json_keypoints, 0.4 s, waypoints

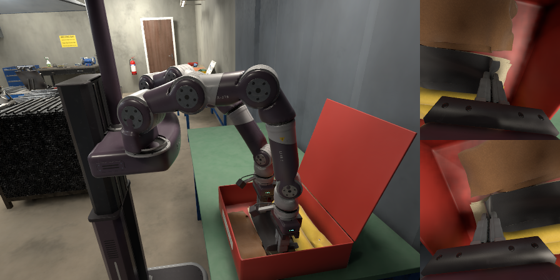R 434 -331 40, -1 0 -100, 1 100 0, 8. L 430 -155 38, -1 2 -100, 0 100 2, 7. Base. Camera 177 -837 631, 10 91 -40, 99 -12 -4
{"right": {"points": [435.4, -331.0, 159.7, 434.3, -344.8, 39.7, 434.4, -316.9, 39.7]}, "left": {"points": [430.9, -156.7, 157.8, 430.3, -141.2, 38.0, 430.2, -168.4, 37.6]}, "base": [0.0, 0.0, 0.000]}

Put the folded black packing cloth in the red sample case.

{"right": {"points": [434.6, -330.7, 153.2, 433.9, -343.7, 33.2, 434.0, -317.7, 33.2]}, "left": {"points": [430.8, -157.0, 150.7, 430.3, -142.7, 30.9, 430.3, -167.4, 30.5]}}
